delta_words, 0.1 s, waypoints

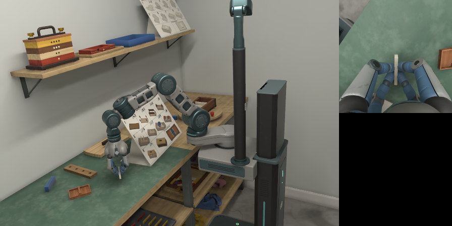R -304 745 1278, -1 100 0, -85 -1 52, 11, tips 0 -13 157, 17 0 157, 0 17 157, -14 0 157. Base. Camera 817, -3 35 94, 100 9 0

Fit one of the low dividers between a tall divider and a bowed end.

R right 74 up 60 away 59 cw 3 close 11t500509496i486500493m500486493r513500493 B500500500
